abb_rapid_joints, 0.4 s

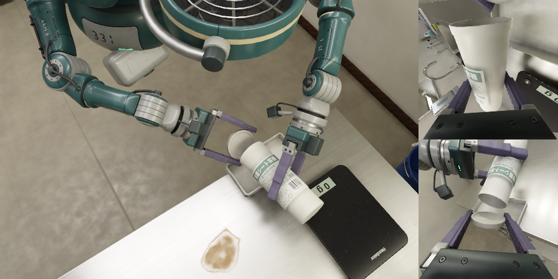R joints 64 -21 -79 64 -102 39 13, 257 324 71, -7 87 -49, 84 -22 -50, 73. L joints 62 113 -82 114 -58 16 -147, 357 416 92, 82 -15 -55, -42 49 -76, 62. Torso joints 549. Camera 576 310 736, -43 -9 -90, -21 98 0
T_ROB_R: MoveAbsJ [64.0,-21.1,-78.6,64.0,-101.8,38.5,13.2], vmax, fine, tool0;
T_ROB_R: g_MoveTo 73.3;
T_ROB_L: MoveAbsJ [62.4,112.5,-82.0,113.7,-58.3,15.6,-147.2], vmax, fine, tool0;
T_ROB_L: g_MoveTo 62.0;
Set_torso [548.7];

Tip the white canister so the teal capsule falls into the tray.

T_ROB_R: MoveAbsJ [64.0,-21.2,-78.4,63.5,-101.5,38.6,12.5], vmax, fine, tool0;
T_ROB_R: g_MoveTo 63.7;
T_ROB_L: MoveAbsJ [62.4,112.5,-81.8,113.6,-58.3,15.7,-147.0], vmax, fine, tool0;
T_ROB_L: g_MoveTo 52.5;
